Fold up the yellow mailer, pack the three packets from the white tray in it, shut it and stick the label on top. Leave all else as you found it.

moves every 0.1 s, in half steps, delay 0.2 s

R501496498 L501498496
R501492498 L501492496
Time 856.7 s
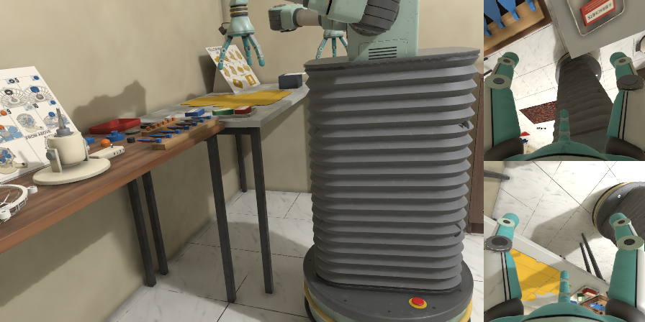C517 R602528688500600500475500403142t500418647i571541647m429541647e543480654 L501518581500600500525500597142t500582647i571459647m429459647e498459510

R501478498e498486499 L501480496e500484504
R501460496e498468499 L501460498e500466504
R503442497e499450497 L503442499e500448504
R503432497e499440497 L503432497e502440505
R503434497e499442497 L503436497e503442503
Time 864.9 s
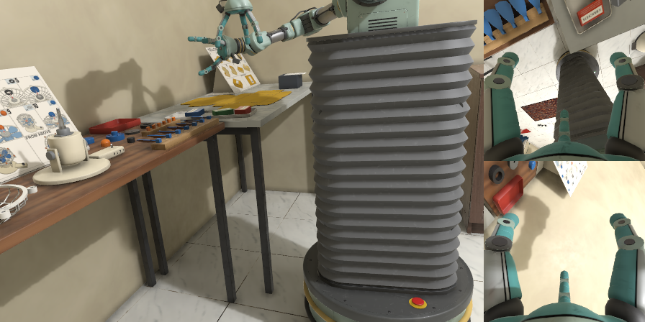C517 R459506617413507452505403477142t500418647i571541647m429541647e574488673 L501500581500600500525500597142t500582647i571459647m429459647e498441510

R476516495586486511500e470508484
R478514507582488510500e470504484
R477514517578492508500e472504485
R477512528575494505500e473504486
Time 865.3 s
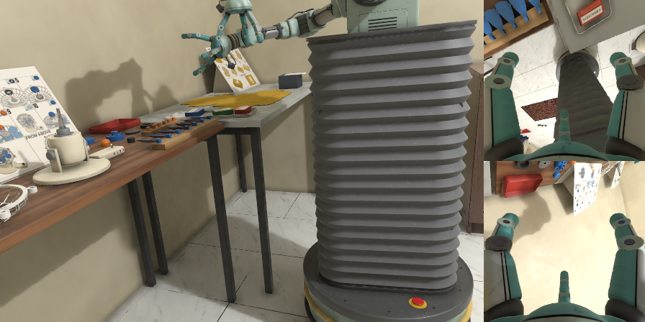C517 R455509617416525452515425435142t500418647i571541647m429541647e570490671 L501500581500600500525500597142t500582647i571459647m429459647e498441510

R476508536573498504500e473504486
R477506543570498503500e475504486
R480502548565500503500e477504487
R481500550561500502500e477502487
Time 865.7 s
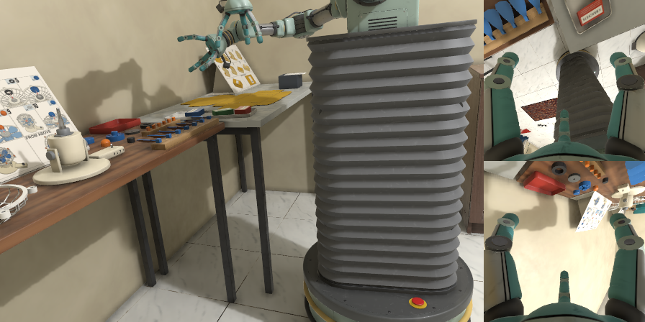C517 R451512623416540463519459411142t500418647i571541647m429541647e566490669 L501500581500600500525500597142t500582647i571459647m429459647e498441510

R483498551558502501500e477502487
R486494553555504497500e480506486
R488492553550506498500e479502488
R491490552546506496500e482506487
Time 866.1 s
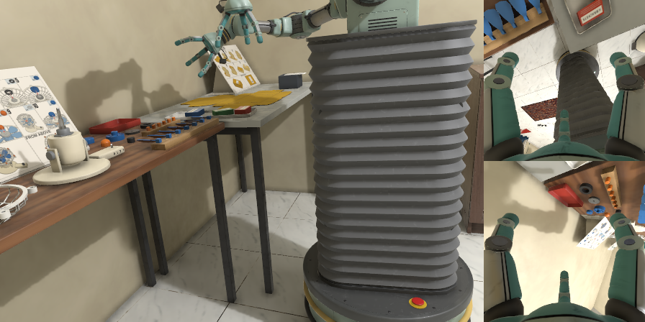C517 R448513632416549478519490402142t500418647i571541647m429541647e563490668 L501500581500600500525500597142t500582647i571459647m429459647e498441510

R494490549544506497500e483504489
R495488547540506496500e483502489
R496490544536506495500e485502490
R497488542532506495500e485502490
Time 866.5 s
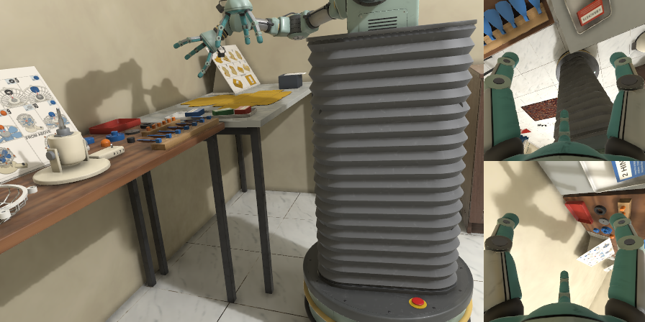C517 R446512641416554494517515403142t500418647i571541647m429541647e561491666 L501500581500600500525500597142t500582647i571459647m429459647e498441510

R499488536529504496500e486502491
R501488532525504497500e488504491
R502488529523504496500e488504491
R502490524519504496500e488504491
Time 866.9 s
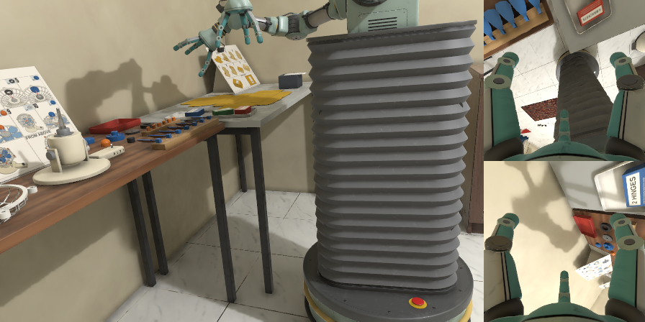C517 R445510648418557506515531406142t500418647i571541647m429541647e560491665 L501500581500600500525500597142t500582647i571459647m429459647e499441510

R504492519514504497500e490506492
R503492514511504498500
R503494508
hold
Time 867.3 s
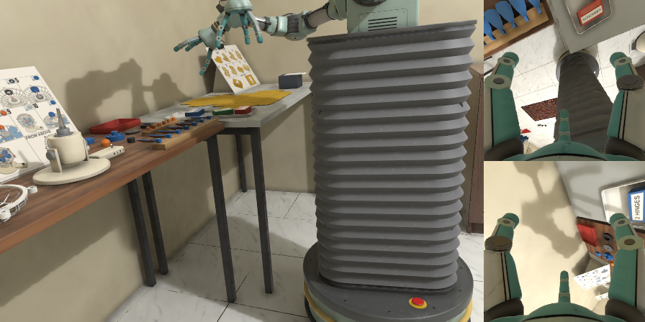C517 R445509652419557513513539409142t500418647i571541647m429541647e559491665 L501500581500600500525500597142t500582647i571459647m429459647e498441510

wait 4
R501494496
R504492495
hold
R504494495
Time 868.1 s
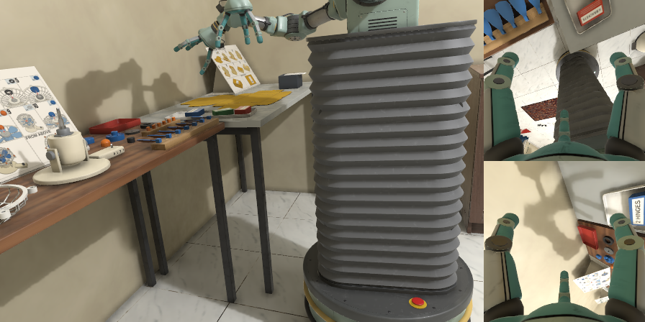C517 R446509653419557514513541410142t500418647i571541647m429541647e559491665 L501500581500600500525500597142t500582647i571459647m429459647e498441510

hold
hold
hold
B499496499
B497488498
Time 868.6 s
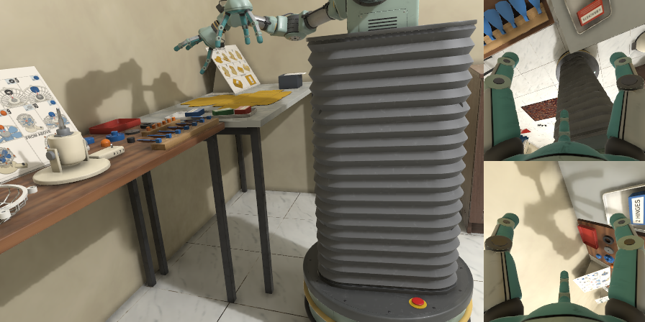C517 R446509653419557514513541410142t500418647i571541647m429541647e559491665 L501500581500600500525500597142t500582647i571459647m429459647e498441510

B495480498
R507498505500500500500 B493472497
B491465495
B489458494
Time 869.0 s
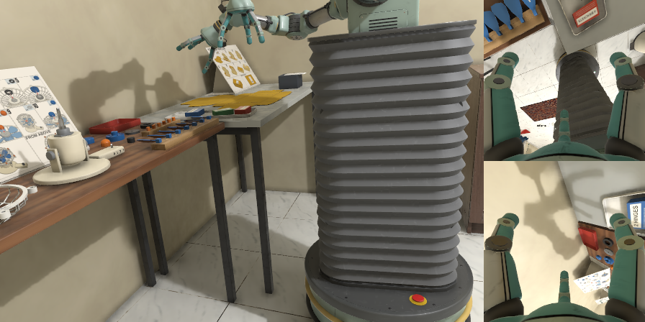C517 R450509659419557515512541410142t500418647i571541647m429541647e563491672 L504500587500600500526500597142t500582647i571459647m429459647e502441518

B487452493
B486446493
B484441492
B484438491
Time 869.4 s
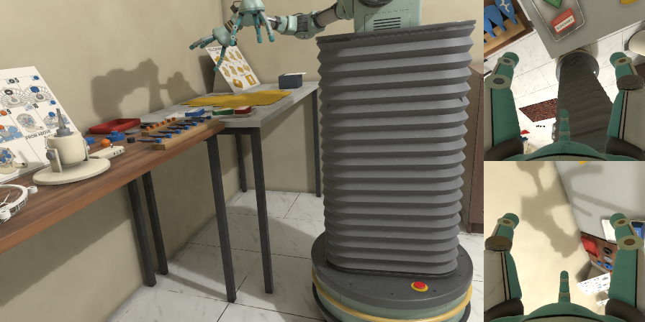C517 R462509680420558516511541409142t500418647i571541647m429541647e576491690 L515500607500600500528500596142t500582647i571459647m429459647e511441537

B483435491
R503496499 B483433491
B482432491
B482433490
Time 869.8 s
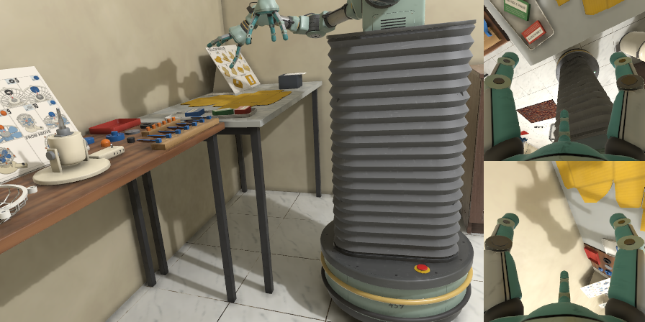C517 R479509708420558518509541409142t500418647i571541647m429541647e593491714 L531500633500600500530500595142t500582647i571459647m429459647e525441563

B482434491
B483436491
B484440492
B486444492
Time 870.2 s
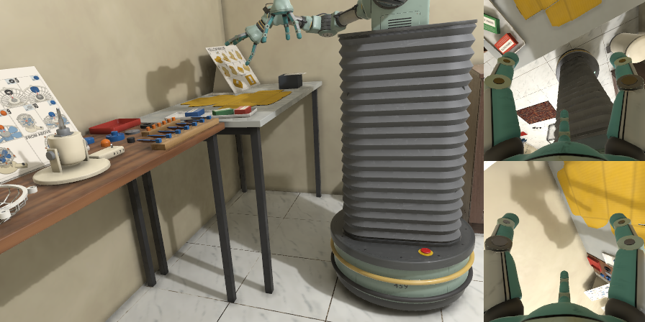C517 R498509735421557520506541409142t500418647i571541647m429541647e612491739 L548500660500600500533500595142t500582647i571459647m429459647e540441589

B487449493
B488454494
B489461495
B492468495
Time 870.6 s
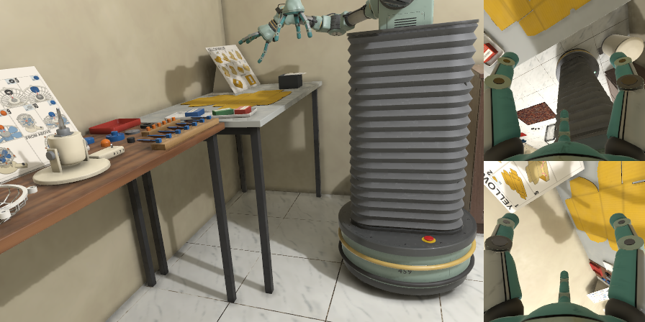C517 R513509757421558522504541409142t500418647i571541647m429541647e627491758 L561500680500600500535500594142t500582647i571459647m429459647e552441610

B494476496
B496484498
B498492499
hold
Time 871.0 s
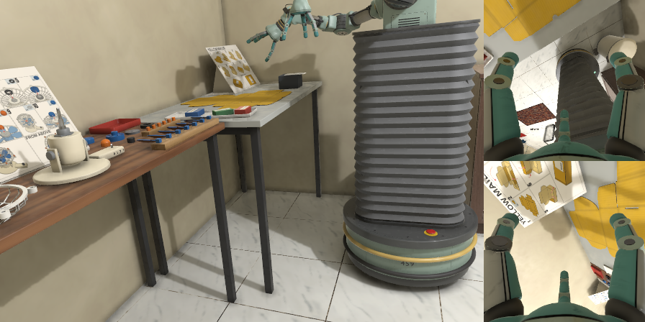C517 R521509768421557523503541409142t500418647i571541647m429541647e634491767 L568500691500600500536500593142t500582647i571459647m429459647e558441620

hold
hold
hold
hold
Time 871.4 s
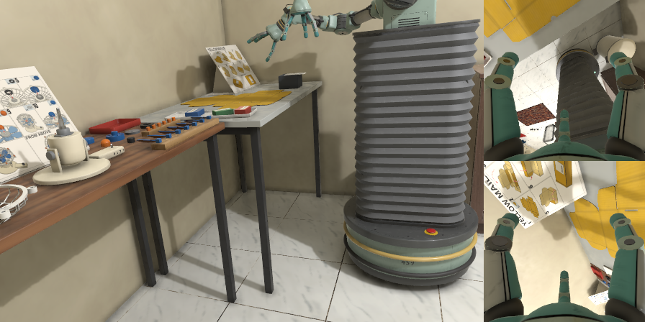C517 R521509768422558523503541409142t500418647i571541647m429541647e635491768 L568500690500600500536500593142t500582647i571459647m429459647e558441621

hold
hold
hold
hold
